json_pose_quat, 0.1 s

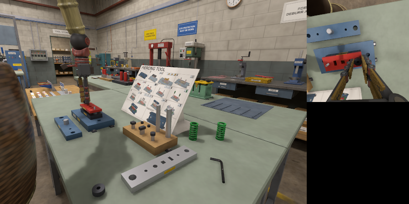R 511 190 977, 1 0 -100, 38 93 0, 26. Base. Camera 58 -518 1178, 81 53 -26, 55 -83 2
{"arm": {"position": [0.511, 0.190, 0.977], "rotation": [0.004, 0.191, 0.982, 0.000], "gripper": 0.026}, "base": [0.000, 0.000, 0.000]}

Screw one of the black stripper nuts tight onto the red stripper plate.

{"arm": {"position": [0.510, 0.190, 0.976], "rotation": [0.003, 0.421, 0.907, 0.002], "gripper": 0.020}}
